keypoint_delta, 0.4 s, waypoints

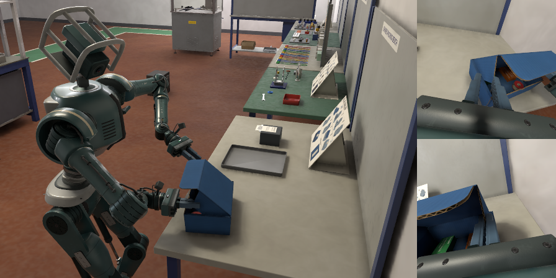R -31 784 1123, 99 1 -12, -12 3 -99, 2. L -42 745 1397, 75 35 -56, -60 -2 -80, 22. Base. Camera 903, 1 42 91, 100 -1 0

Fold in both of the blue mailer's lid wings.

R500500499499503496500503505 L521456514440542478477540489 B500500500
